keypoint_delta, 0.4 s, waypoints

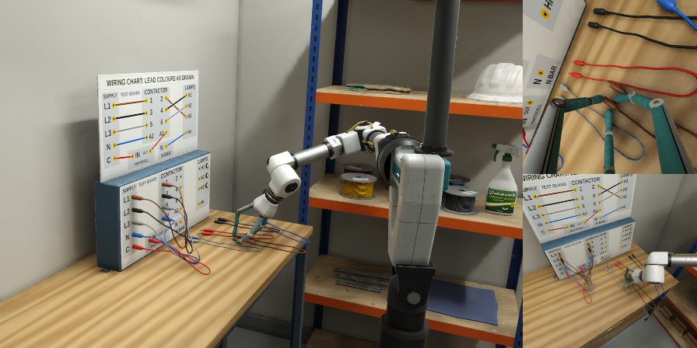R -49 660 1704, -52 82 24, 75 57 -34, 25, tips 0 -20 199, 17 7 199, -17 7 199. Base. Camera 1525, 1 24 97, 100 -5 0

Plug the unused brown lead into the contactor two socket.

R499504501513510494488490505t500500500i476489490m524488490 B500500500
